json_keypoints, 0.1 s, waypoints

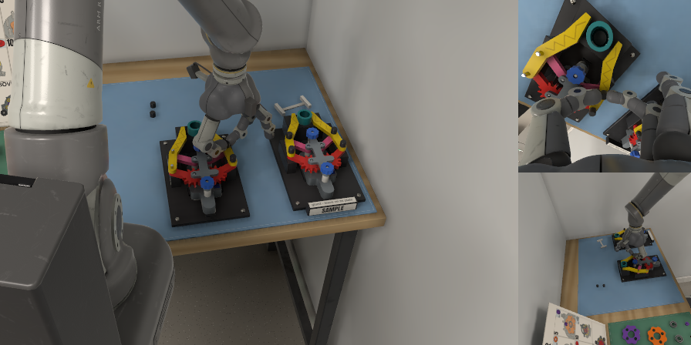R 507 -117 860, 2 2 -100, 82 -58 0, 6, tips 0 -17 156, 30 96 176, 0 12 159, -30 95 176. Base. Camera -345 -258 1658, 70 6 -71, 14 -99 5
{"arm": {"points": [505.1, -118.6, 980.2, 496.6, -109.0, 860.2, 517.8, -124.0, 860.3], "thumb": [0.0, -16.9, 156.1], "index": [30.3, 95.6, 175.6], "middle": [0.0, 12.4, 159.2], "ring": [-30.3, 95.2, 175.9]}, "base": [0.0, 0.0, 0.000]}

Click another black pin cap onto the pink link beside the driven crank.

{"arm": {"points": [505.6, -117.8, 978.9, 499.2, -110.8, 858.8, 515.5, -122.3, 859.0], "thumb": [0.0, -5.4, 150.4], "index": [30.3, 95.7, 175.9], "middle": [0.0, -7.7, 148.5], "ring": [-30.3, 94.8, 176.1]}, "base": [0.7, 0.0, 0.000]}
